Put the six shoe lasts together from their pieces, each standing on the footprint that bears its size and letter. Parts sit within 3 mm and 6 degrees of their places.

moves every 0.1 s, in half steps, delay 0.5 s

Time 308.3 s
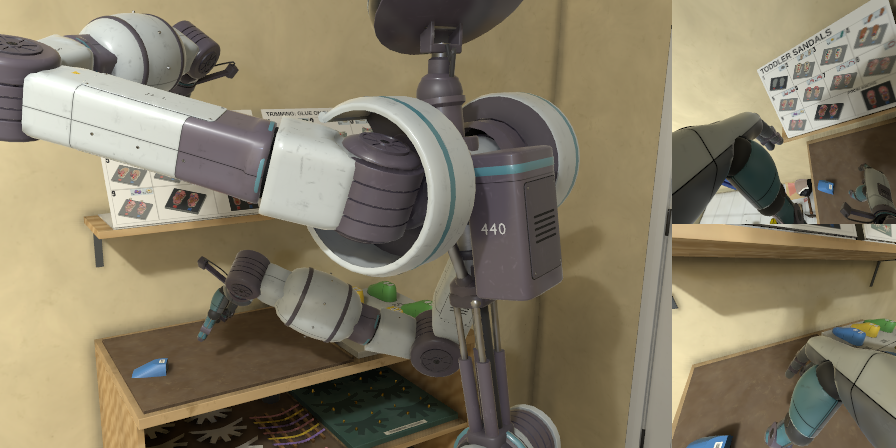C512 R422643619448585510514497599055t521506653i521609655m509554593e557639586 L413539587500600499577499436119t522514652i530370654m506370654e396499462

R482526491
R496520499
hold
hold
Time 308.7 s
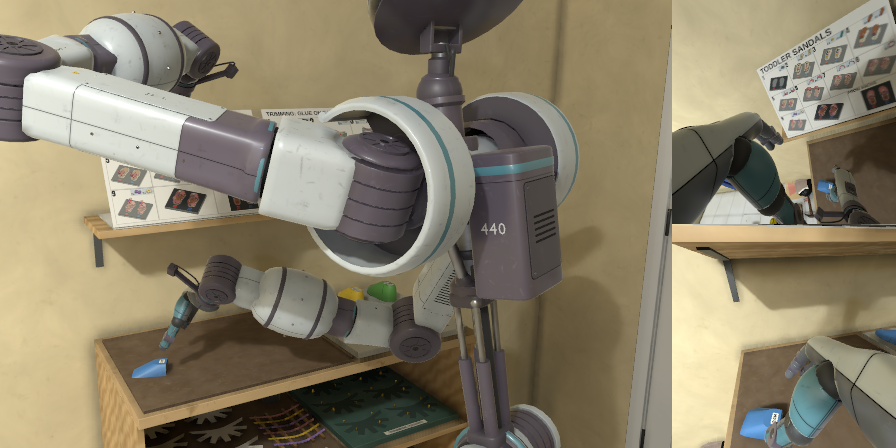C512 R401644608445584499494497600055t521506653i521609655m509554593e545633591 L413540587500600499577499436119t522514652i530370654m506370654e396499462

hold
R500516500t500502500i500499500
R502534498t500505500i500496500
R502554498t500509500i500492500
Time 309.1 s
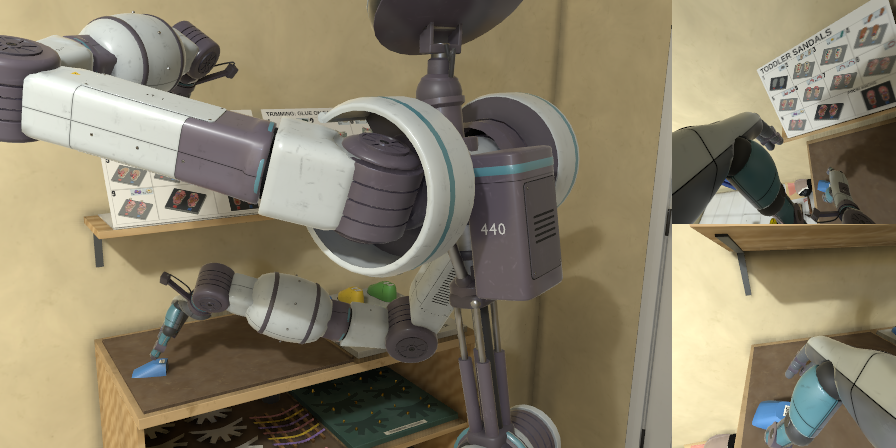C512 R397648606445583496489497599055t521506653i521609655m509554593e543633590 L413539587500600499577499436119t522514652i530370654m506370654e396500462

R502560498t500511500i500490500e511506492
R500552498t500511500i500489500
R500536500t500510500i500489500
R500520498t501509500i501489500
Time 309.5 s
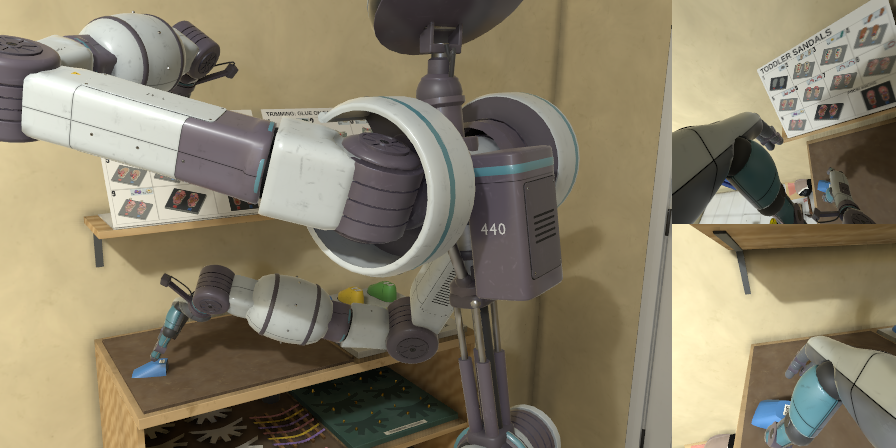C512 R397650606444583496489497599054t521507653i521609655m509554593e543633590 L413539587500600499577499436119t522514652i530370654m506370654e396500462

Rt500509500i501490500
R500506502502500498500t499509500i501494500
Rt498506500i500499500
Rt498505499i501493499m500500499
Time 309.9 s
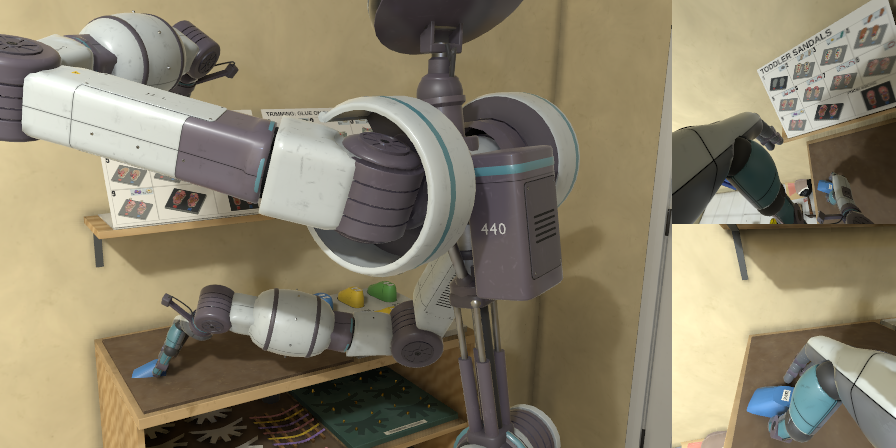C512 R397661606444583496489497599036t521519653i521597655m509554593e545635588 L413539587500600499577499436119t522514652i530370654m506370654e396499462

Rt499511497i502486497m500499496
R498502502t499516496i503481495
R498484502t499517496i502484496m500500496
R500458502t499520496i502483496m500500496
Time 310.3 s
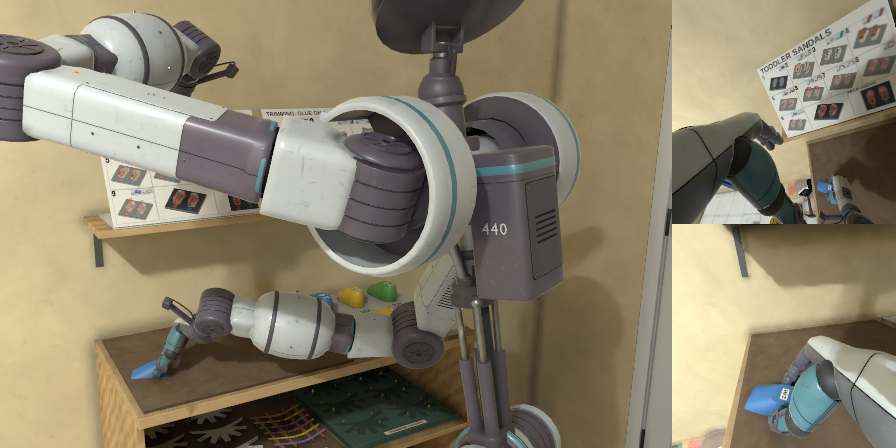C512 R398662605445583496489498599026t524525654i522588655m509554593e545635587 L414539587500600499577499436119t522514652i530370654m506370654e396499462

R507430503m500500496e493490516
R518420507500504500500m500500496e498490519
R545432520500512500500t502517497i503484496m500500496e517498515
R573452530500520500500t502519497i503482496m500500496e538508509
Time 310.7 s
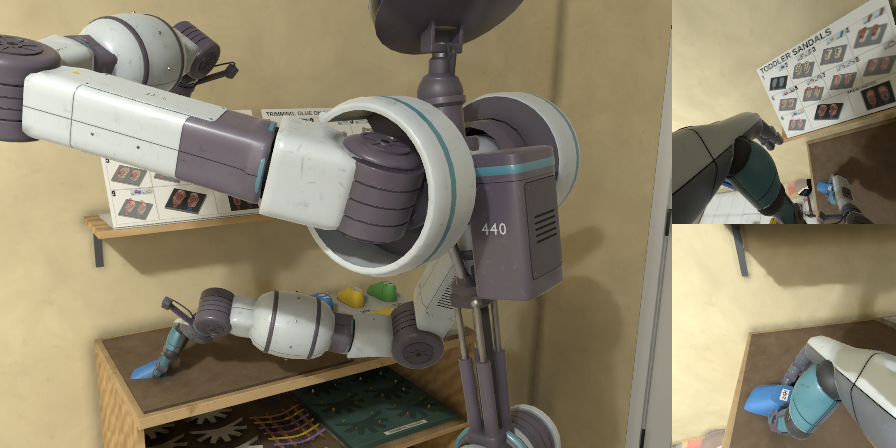C512 R398662605445583496489498599024t523525653i523585654m509554589e545635587 L413540587500600499577499436119t522514652i530370654m506370654e396500462

R600476541500528500500m500500496e560516504
R616492548500532500500m500501497e573520500
R622500551500534500500t502518496e579520497
R625502553500534500500e576516495
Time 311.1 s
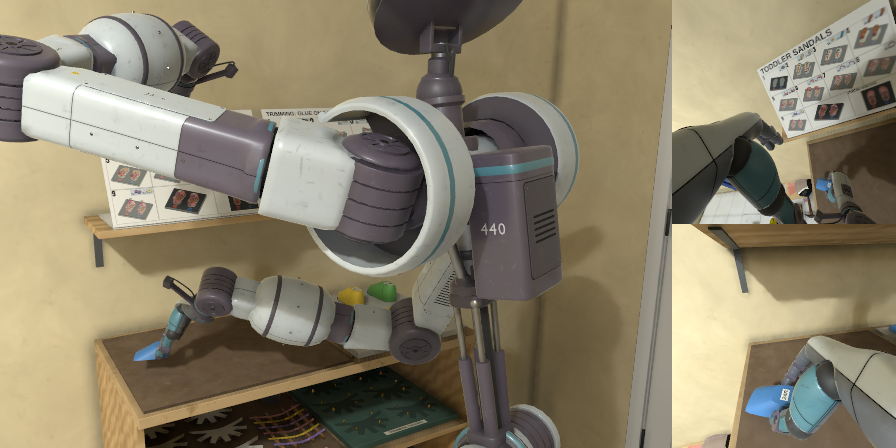C512 R400648607445583498491497600024t521525653i522586655m509554584e544634590 L413539587500600499577499436119t522514652i530370654m506370654e396499462

R622502551500534498500e575512495
R622502551500536498500e572510494
R622500551500536498500e570508494
R623502553500536498500e570506494
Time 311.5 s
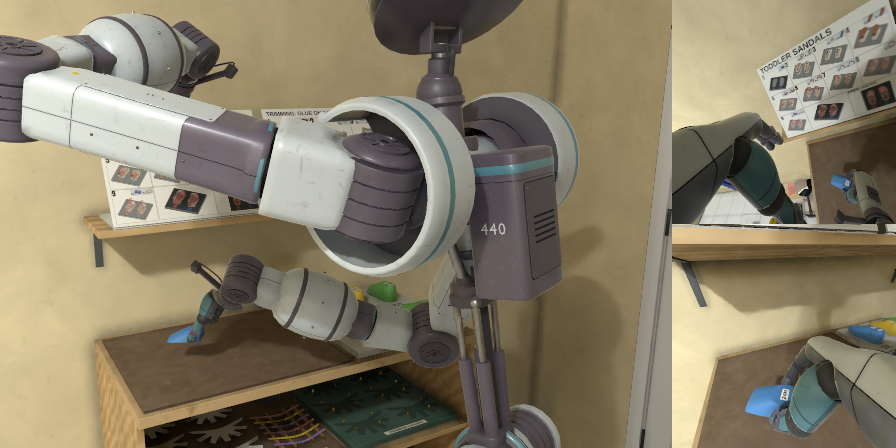C512 R421644616445583508511497599024t522526653i523586655m509555579e556637591 L413540587500600499577499436119t522514652i530370654m506370654e396500462

R623502553500534498500e570504494
R623500553502534500500t503518496m500501500e568500493
R622502551502536500500e568500493
R623500553502536498500e564496493
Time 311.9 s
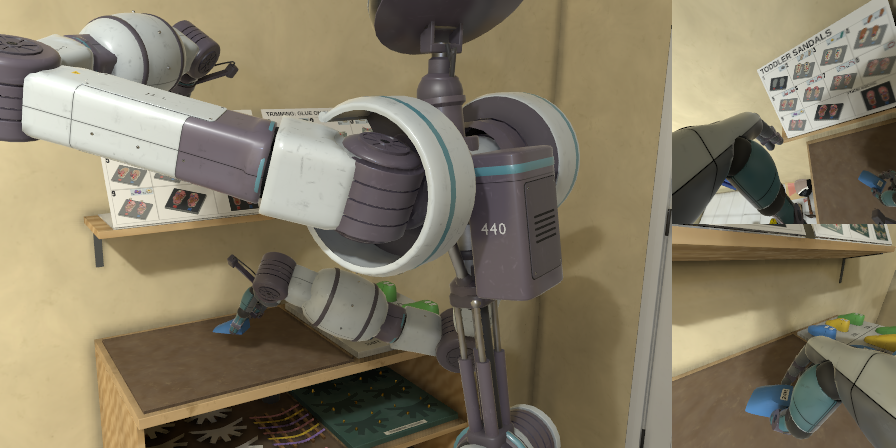C512 R446643627447582521534498594024t522526653i523586655m509555579e572639590 L413539587500600499577499436119t522514652i530370654m506370654e396499462

R621502553500536498500e562496492
R621500553500536498500e551504467
R618502552500534500500e527528419
R614502549502534500500e499542384
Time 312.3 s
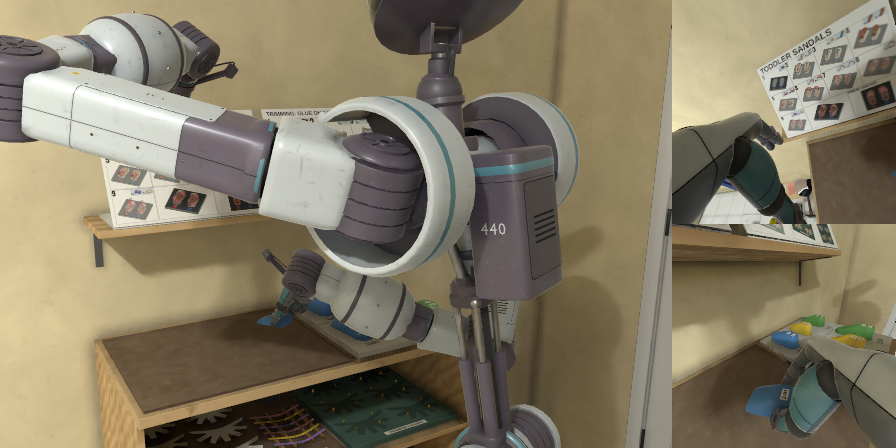C512 R471643638453582532555498583024t522526653i523586655m509555579e587640589 L413540587500600499577499436119t522514652i530370654m506370654e396500462

R600510539502530498500e483540383
R576512532504524497500e472528402
R547522519e474518422
R522532508502508498500
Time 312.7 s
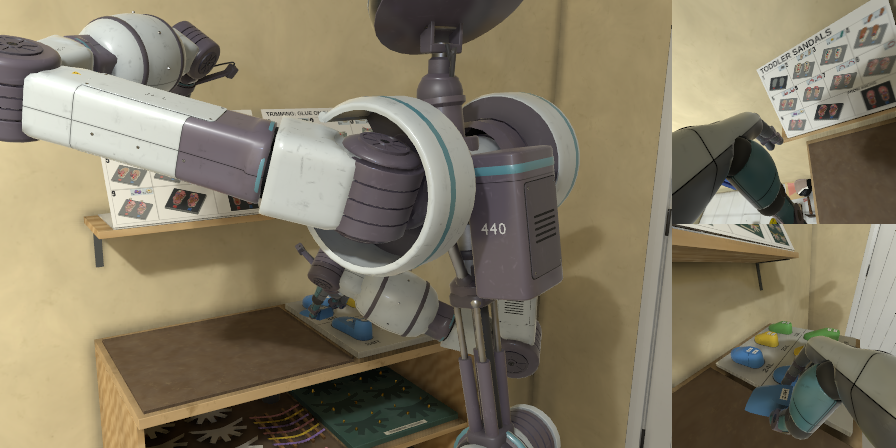C512 R496643649462582542573499568024t523526653i523586655m509556579e600640586 L413540587500600499577499436119t522514652i530370654m506370654e396500462

R507524503
R500514502
R500506500
hold
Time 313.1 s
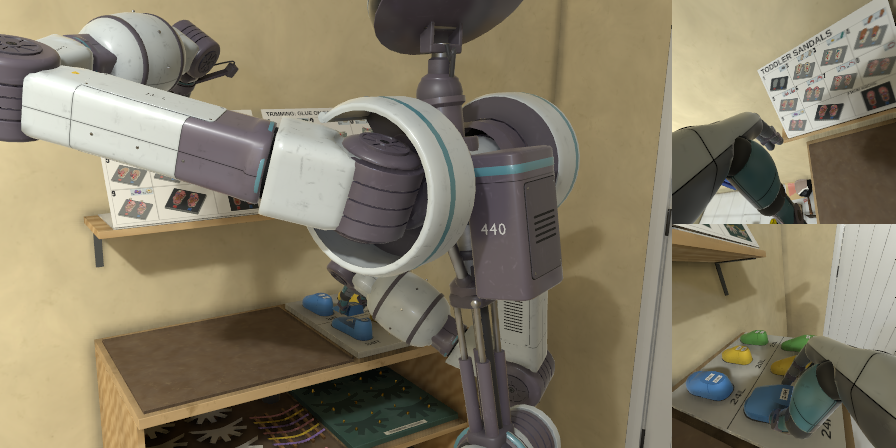C512 R513644657469582548583499555024t523526653i523586655m509556579e598647564 L413539587500600499577500436119t522514652i530370654m506370654e396499462

R500502498
R500502500
Rt503518496
hold
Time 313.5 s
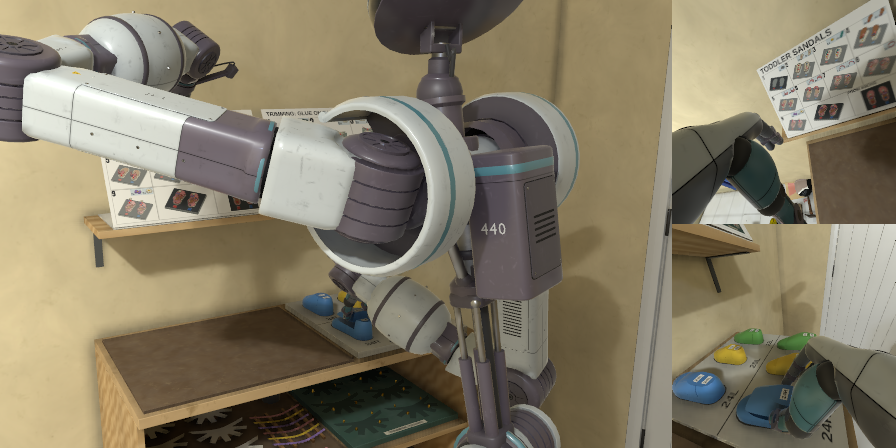C512 R516649658472583549585498552024t523526653i523586655m509556579e597649558 L413539587500600499577499436119t522514652i530370654m506370654e396500462

hold
R502500498
R505500493502502500500
R506502489504504499500
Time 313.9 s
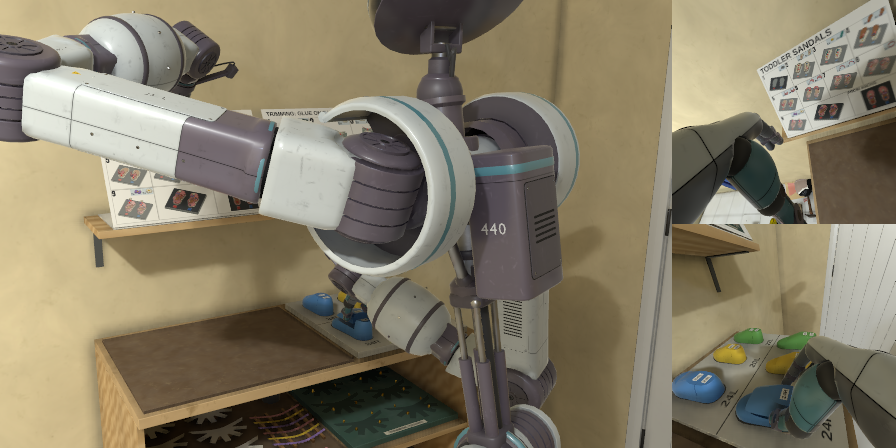C512 R516650658472582549585498552024t523526653i523586655m509556579e597649557 L413539587500600499577499436119t522514652i530370654m506370654e396500462

R504504489
R503506493502502500500
R502506500
R500506500
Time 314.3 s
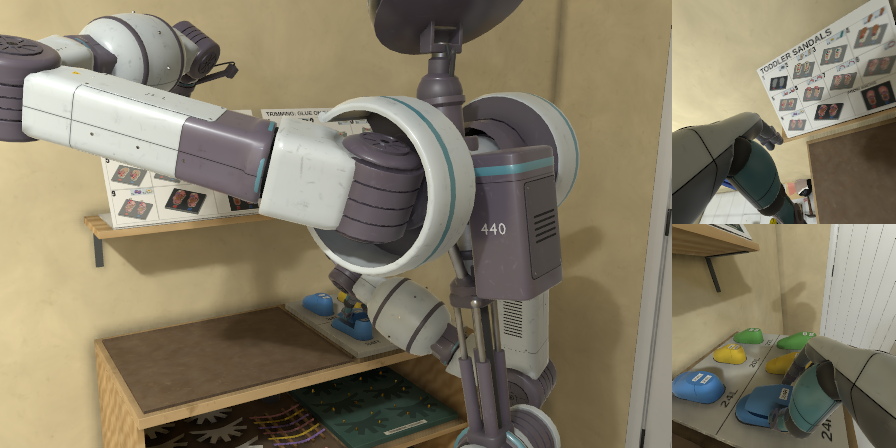C512 R516650658472582549585498552024t524526653i523586655m509556579e597649557 L413539587500600499577499436119t522514652i530370654m506370654e396500462

R500504500
R500506500
R500506500
R500506500
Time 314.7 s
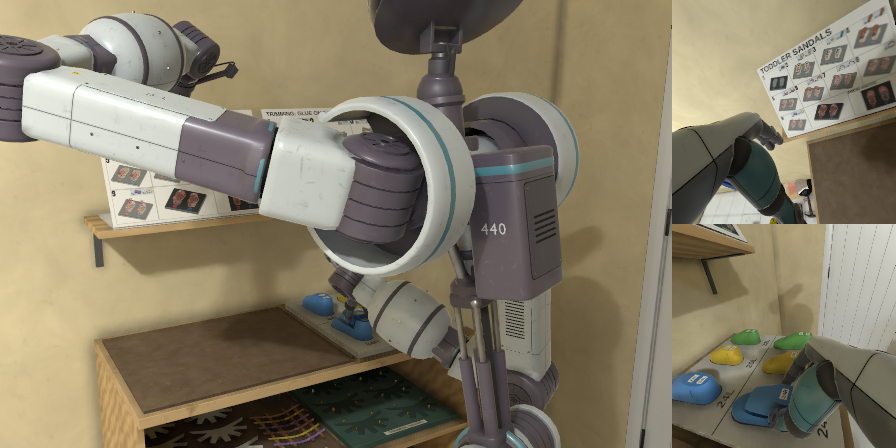C512 R517651656473581551586497550024t524526653i523586655m509556579e597649555 L413539587500600499577499436119t522514652i530370654m506370654e396500462

R500508500
R500508500
R500506500
hold
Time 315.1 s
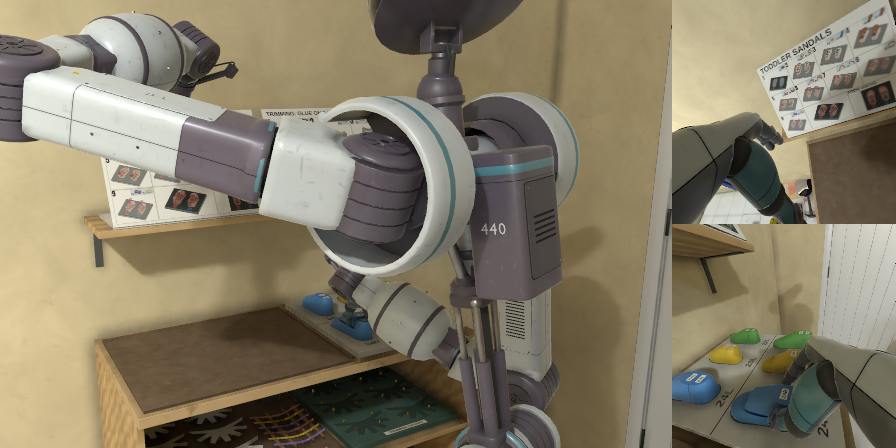C512 R517652656473582551586497550024t524526653i523586655m509556579e598649555 L413539587500600499577499436119t522514652i530370654m506370654e396500462

hold
R500504500t500511498i501489497
Rt500502500i500498500
Rt500499500i500501500
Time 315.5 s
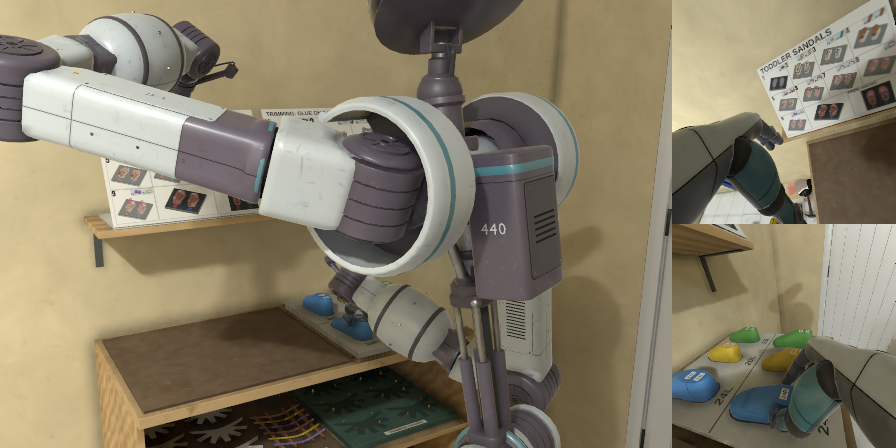C512 R517653656473581552586496550024t525526653i523586655m509556579e598649554 L413539587500600499577499436119t522514652i530370654m506370654e396500462

hold
Rt500499500i500501500
R500496500
R500476500t499496500i499504500
R500450500t498492500i499510500m500499506e490498520
R501420496t498490500i499511500m500498509e484498532
R506404487t497492500i499509499m500498509e480498533
R514420467t498497500m500500507e492500510
